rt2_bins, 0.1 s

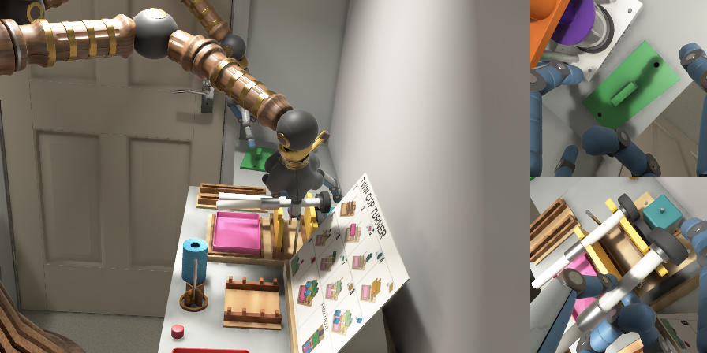R 793 -86 165, 9 53 -84, 12 -85 -52, 14, tips 0 -15 178, 109 0 179, 0 19 179, 26 0 113. L 729 514 98, 34 -6 -94, -16 -99 0, 192, tips 0 107 179, 72 0 179, 0 -104 179, 26 0 114. Base. Camera 627 -1335 826, 7 90 -43, 100 -3 9

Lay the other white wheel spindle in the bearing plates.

0 129 132 123 132 132 123 255 128 128 128 128 128 128 128 128 128 128 128 128 128 128 128 128 128 128 4 128 128 128 128 128 128 128 128 128 128 128 128 128 128 128
